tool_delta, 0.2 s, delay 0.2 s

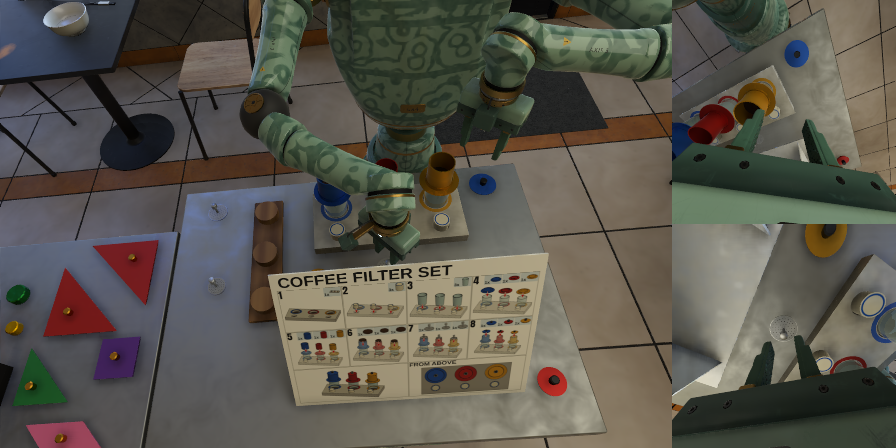R 35 753 383, 0 100 0, -69 -1 72, 30. L 221 623 536, -4 100 -5, 81 0 -59, 54. Base. Camera 838, -8 85 52, 100 9 0

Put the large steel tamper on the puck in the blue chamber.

R500501501500500500500 L558587502500506500500 B500500500
